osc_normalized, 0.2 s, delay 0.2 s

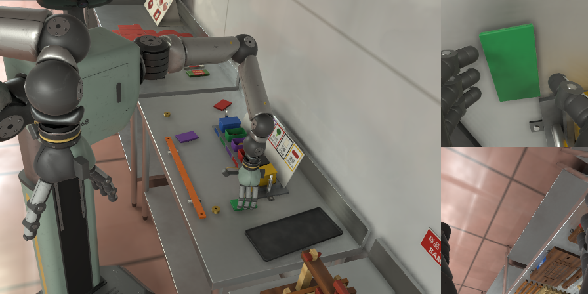R 456 -310 549, 0 0 -100, 0 100 0, 126, tips 0 -75 145, 23 74 147, 0 74 147, -23 74 147. L 370 433 41, 0 0 -100, -67 74 0, 68, tips 0 44 145, 23 -42 147, 0 -42 147, -23 -42 147. Base. Camera 961 -611 1101, -46 67 -58, 77 63 11

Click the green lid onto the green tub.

[0.000, 0.000, 0.000, 0.000, 0.000, 0.000, -1.00, 0.000, 0.000, 0.000, 0.000, 0.000, 0.000, 0.000, 0.000, 0.000, 0.000, 0.000, 0.000, -0.016, 0.010, 0.045, -0.002, -0.001, -0.446, -0.59, 0.000, 0.036, 0.000, 0.000, -0.033, 0.001, 0.000, -0.034, 0.001, 0.000, -0.034, 0.001, 0.000, 0.000, 0.000]
